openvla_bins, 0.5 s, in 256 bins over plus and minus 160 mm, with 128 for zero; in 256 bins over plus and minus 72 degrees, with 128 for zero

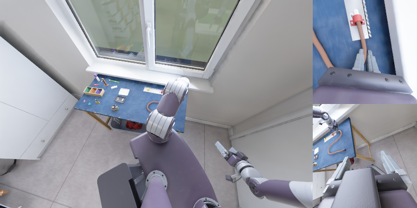R 406 258 616, -1 -31 95, 91 40 14, 94. L 156 -113 1084, -35 18 92, 55 -76 35, 12. Camera 903, 0 -50 -87

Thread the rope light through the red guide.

128 128 128 128 128 128 255 84 120 128 129 126 125 0
